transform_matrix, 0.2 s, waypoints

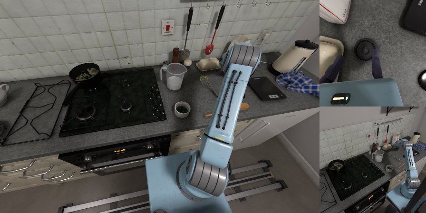R 641 -478 68, 31 -59 -74, -88 -47 1, 72. Base. Camera 14 170 597, 60 -11 -79, -19 -98 0
matrix: 0.355 -0.882 0.310 0.641 -0.652 -0.471 -0.594 -0.478 0.670 0.009 -0.742 0.068; gripper: 0.072
base: 0.000 0.000 0.000

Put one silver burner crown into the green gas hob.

matrix: 0.351 -0.885 0.306 0.640 -0.658 -0.466 -0.592 -0.480 0.667 0.006 -0.745 0.063
